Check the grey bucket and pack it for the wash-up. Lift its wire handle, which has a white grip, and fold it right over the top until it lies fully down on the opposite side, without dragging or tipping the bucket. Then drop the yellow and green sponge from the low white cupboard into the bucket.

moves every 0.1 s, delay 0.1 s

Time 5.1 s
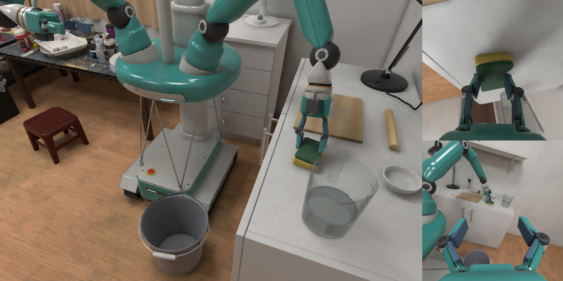C539 R412563446596508472475474407096e369515520 L568623399493590456584482448046e548523472

R508530479518504500500 L495470504500512493500
R510541474524505500460 L488471504500522488500
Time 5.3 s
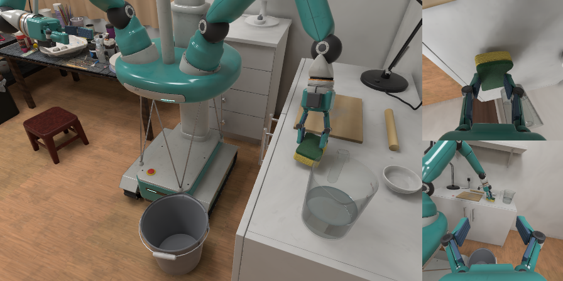C539 R414568442595511472474484405084e369517516 L567617399493590457580479444046e547521474

R512548469527506500468 L482477504500531483500
R513552466527506500500 L479483504501536481500
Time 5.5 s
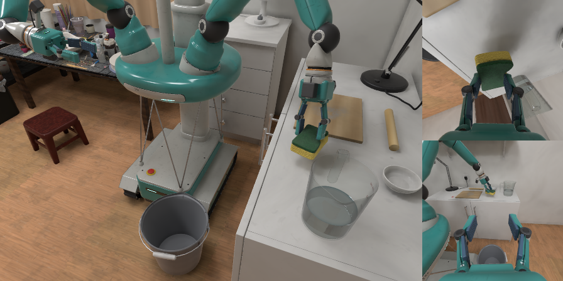C539 R416577436594516471470502405057e368521510 L564612400495590458566472431046e544517477

R513552466526506501500 L478485504501537480500
R513551466525505501500 L476487504502537481500
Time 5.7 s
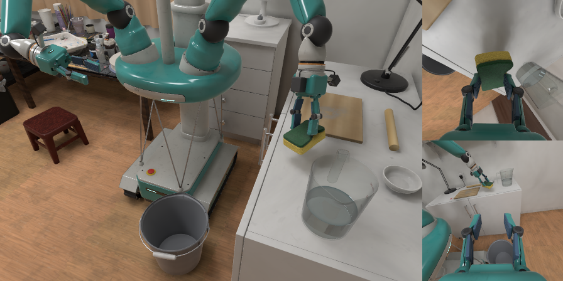C539 R419589429593522471466521408046e369527502 L560609401497591460540464416046e541515479

R513551465525505501500 L475489504502536482500
R513551464525507501500 L473493504503536482500
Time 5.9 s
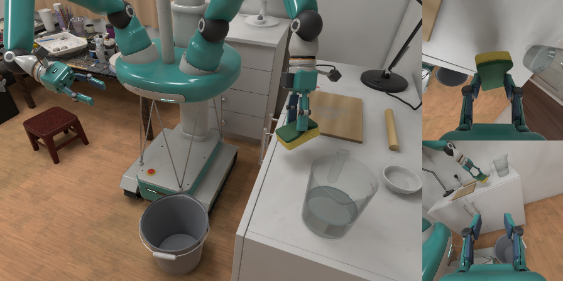C539 R422600421592528473464537415046e370534494 L555606402499592462510462408046e539512481

R514550464526508501500 L471495504503537482500
R515550466529511500500 L468498504503537482500
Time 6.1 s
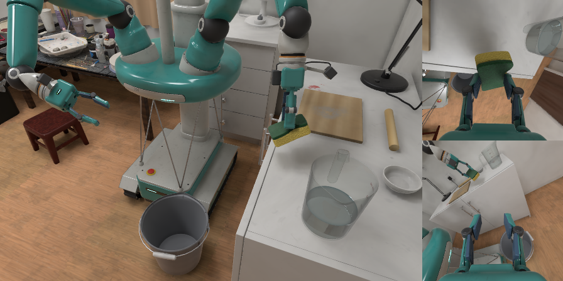C539 R425611414591533474459552425046e373543486 L549605402502593463481464409046e536511482

R515550468532515500500 L465500504503537483500
R514546471534518501500 L460503504503537483500
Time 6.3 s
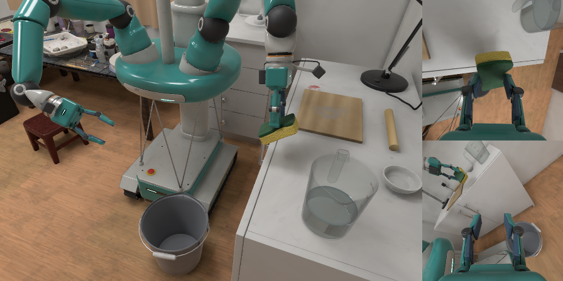C539 R428622407589539475454567442046e377552479 L542605403504593465452471417046e534509483

R513541475533520501500 L457505505502537484500
R510534480530521500500 L456506505501535486500
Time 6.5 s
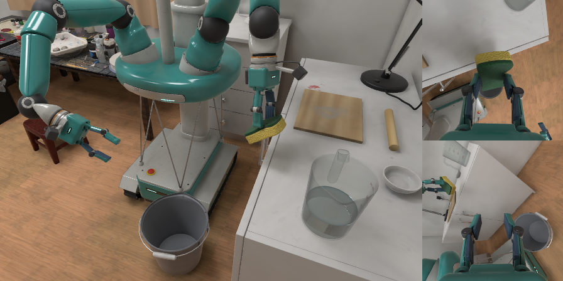C539 R431632401585546475448578467046e381561475 L533606404507593465428480433046e532509482

R508527484526521499500 L458504505499532489500
R506520487521518499500 L464503506498527492500
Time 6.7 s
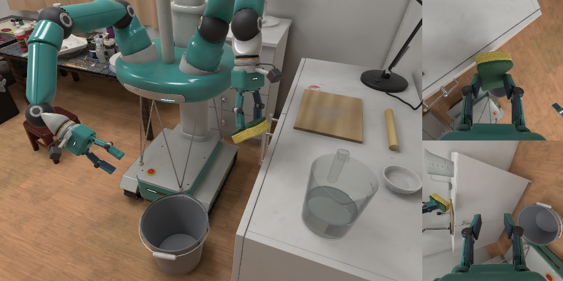C539 R433639397581551472445583492046e385566472 L523607405507593464412489454046e530508482

R505515490516514500500 L471502506499521495500
R503509493510510500500 L480501505499514497500
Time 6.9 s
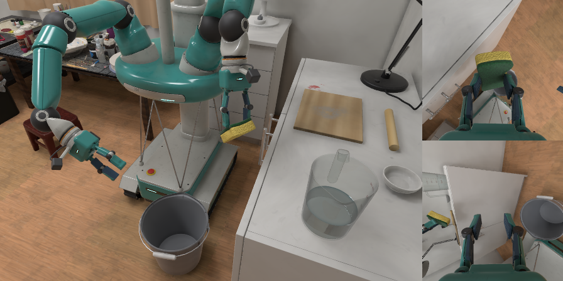C539 R434643394578555471446583511046e387569471 L516608406505592461404493471046e529508481

R501504497506506500500 L487500503499509499500
R500501499 L494499502
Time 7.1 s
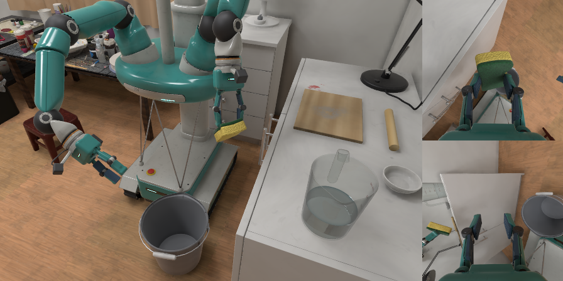C539 R435645393576557469447582520046e389571470 L512609407504592460402495480046e528508481

L499499501500501500500
hold
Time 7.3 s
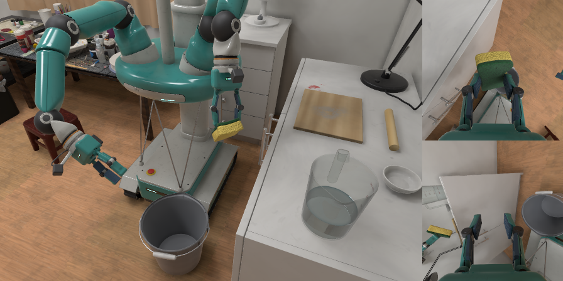C539 R435646393576557469447582522046e389571470 L511609407502592460402495483046e528507481

hold
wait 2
R500497501
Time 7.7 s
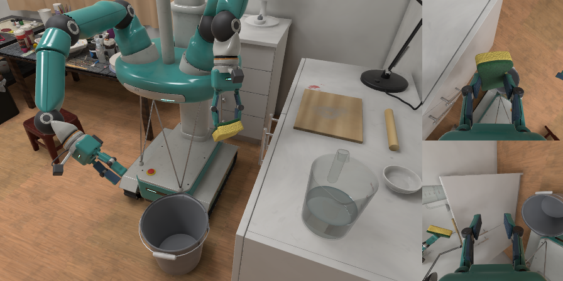C539 R435646393576557469447582521046e389571470 L511609407503592460402495483046e528507481

L501498500
hold
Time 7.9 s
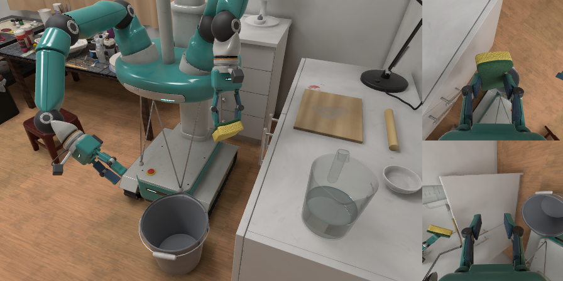C539 R435645393576557469447582521046e389571470 L511609407503592460402495483046e528507481

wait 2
L500499501
R500501501e500502500 L500501501e500503500
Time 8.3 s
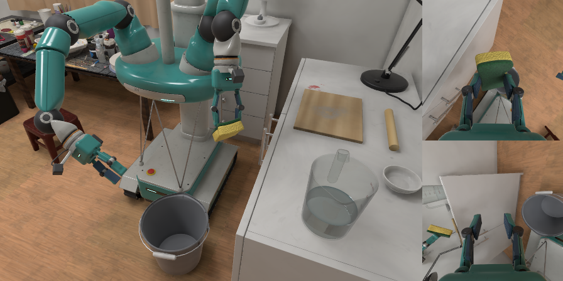C539 R435645393576557469447582521046e389571470 L511609407503592460402495483046e528507481

R500505501e500506500 L500505500e500507500
R500509500e500510500 L500509500e500511500
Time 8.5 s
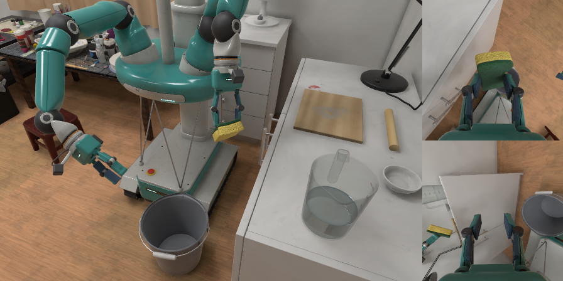C539 R435646393576557469447582521046e389571470 L511609407503592460402495483046e528508481

R500512500e500513500 L500512500e500514500
R500515500e500516500 L500515501e500517500
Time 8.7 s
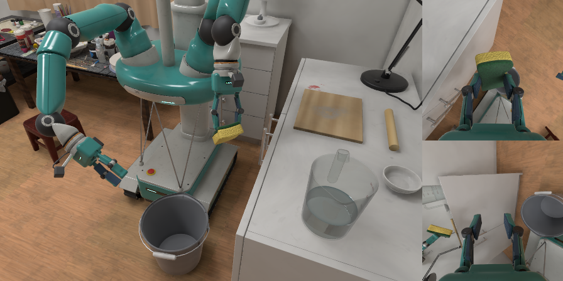C539 R435649393576557469447582521046e389573470 L511612407503592460402495483046e528510481

R500518500e500519500 L500518501e500520500
R500521500e500522500 L500521501e500522499
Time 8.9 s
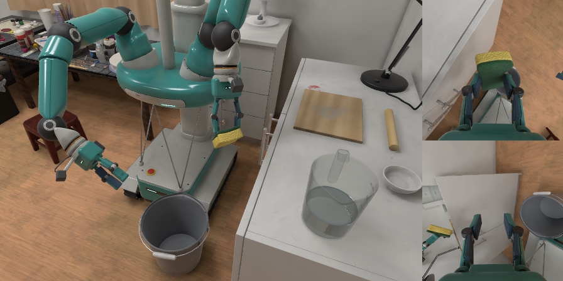C539 R435653393576557469447582521046e389577470 L511616407503592460402495482046e528514481

R501524501e500524500 L500524500e500523497
R500525501e500525499 L500525500e500523496
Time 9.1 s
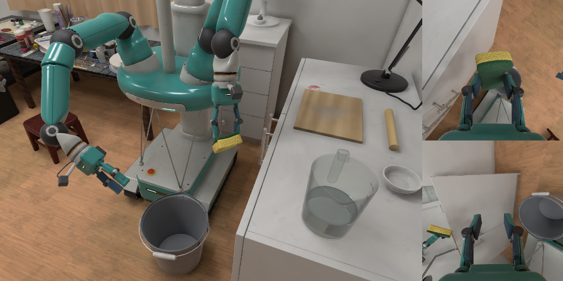C539 R435658393576557469447582521046e389581470 L511621407503592460402495483046e528518481

R500522500e500523500 L500522501e500522498
R500519500e500521500 L501519501e500521500
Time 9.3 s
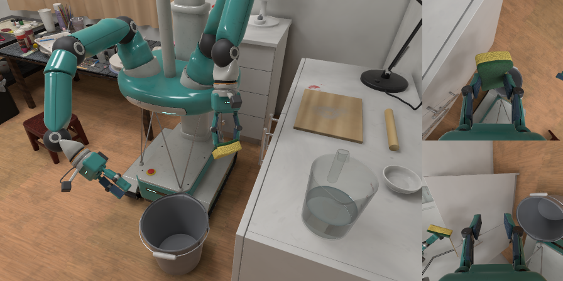C539 R435663393576557469447582521046e389587470 L511627407503592460402495482046e528523480

R501518501e500520500 L501518501e500521501
R500521501e500521500 L500520500e500522499
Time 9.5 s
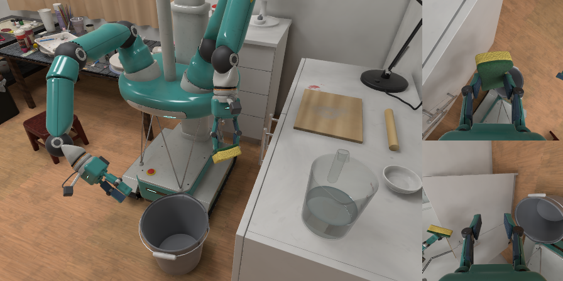C539 R435668393576557469447582521046e389591470 L511631407503592460402495482046e528527480

R500520500e500521500 L500520500e500521500
R500520500e500521500 L500520500e500521500
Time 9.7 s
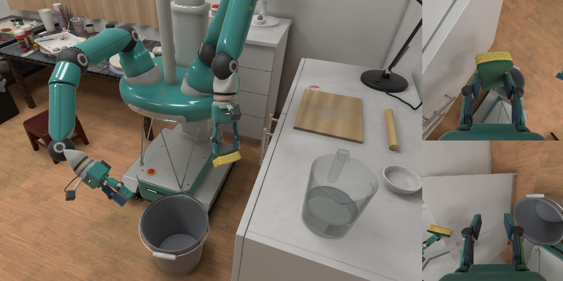C539 R435672393576557469447582521046e389596470 L511636407503592460402495482046e528532480

R500519500e500521500 L500520500e500521500
R500519500e500521500 L500519501e500521500
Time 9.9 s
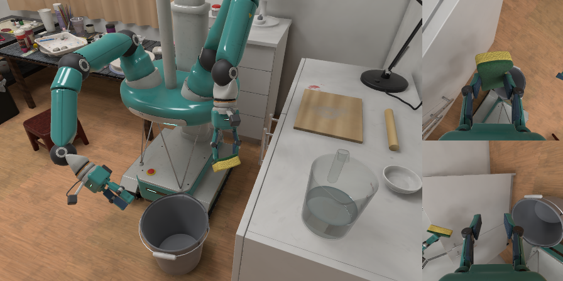C539 R435677393576557469447582521046e389600470 L511640407503592460402495482046e528537480

R500519500e500520500 L500518501e500520501
R500520501e500521500 L500519501e500521499
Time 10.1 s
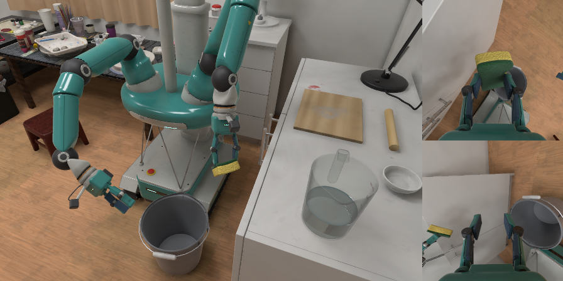C539 R435681393576557469447582521046e389605470 L511644407503592460402495482046e528541480

R500520501e500521500 L500520500e500521499
R500519500e500520500 L500520500e500521499
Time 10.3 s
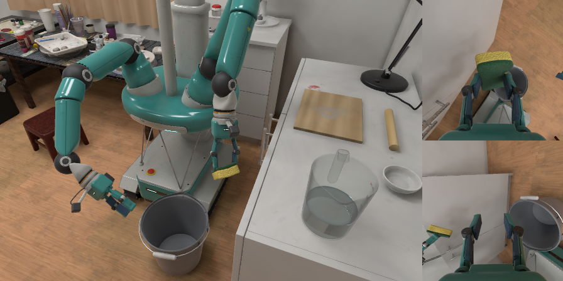C539 R435686393576557469447582521046e389609470 L511649407503592460402495483046e528545480

R500518500e500520500 L500518500e500521500
R500518500e500520500 L500518500e500521501
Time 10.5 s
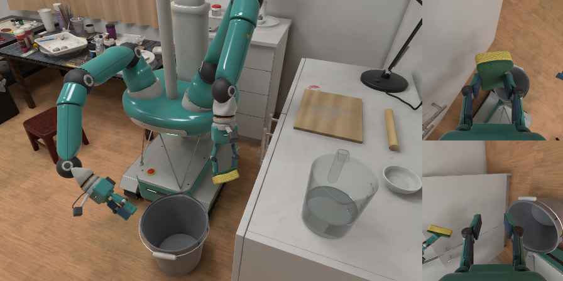C539 R435690393576557469447582521046e389614470 L511653407503592460402495483046e528550480

R500520500e500521500 L500520500e500522500
R501520500e500521500 L501520501e500522500
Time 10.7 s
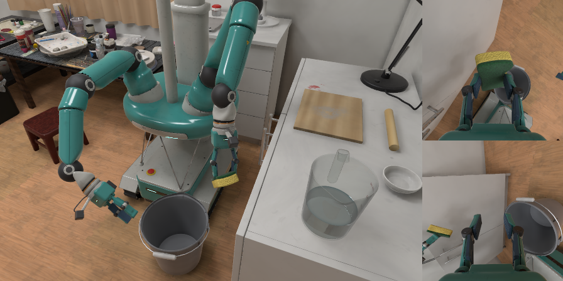C539 R435694393576557469447582521046e389618470 L511658407503592460402495482046e527554480

R501520501e500521500 L501520501e500521500
R500519501e500520500 L500518501e500521500
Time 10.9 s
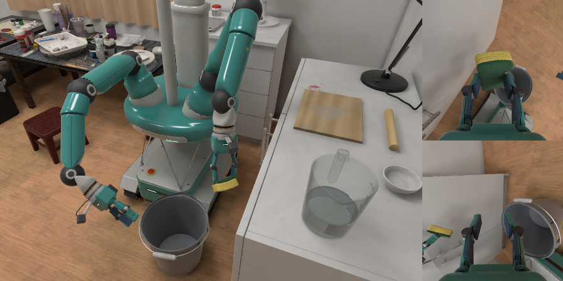C539 R435699393576557469447582521046e389623470 L511662407503592460402495482046e528559480

R500520500e500521500 L500520500e500521499
R500520500e500521500 L500520500e500521499
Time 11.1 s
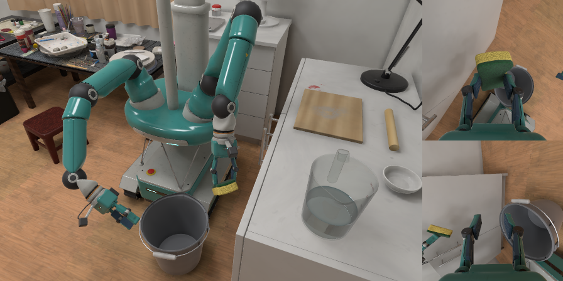C539 R435704393576557469447582521046e389627470 L511667407503592460402495482046e528563480

R500519500e500520500 L500519500e500521500
R500519500e500520500 L500519501e500521500
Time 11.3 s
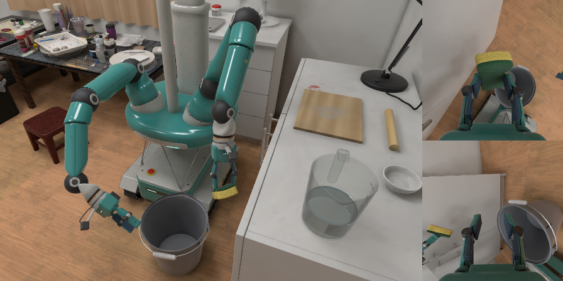C539 R435708393576557469447582521046e389632470 L511671407503592460402495483046e528568480

R500518500e500520500 L500518500e500521500
R500519500e500520500 L500519500e500521500
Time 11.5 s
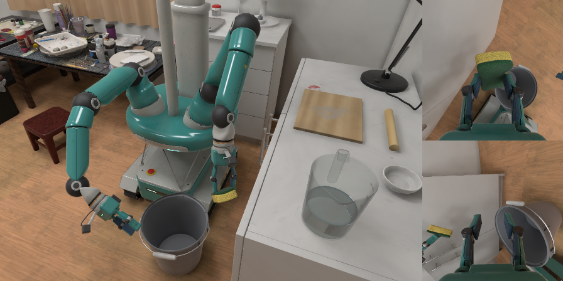C539 R435713393576557469447582521046e389636470 L511676407503592460402495483046e528572480

R500519501e500520500 L500519500e500521500
R500520501e500520500 L501520501e500521500
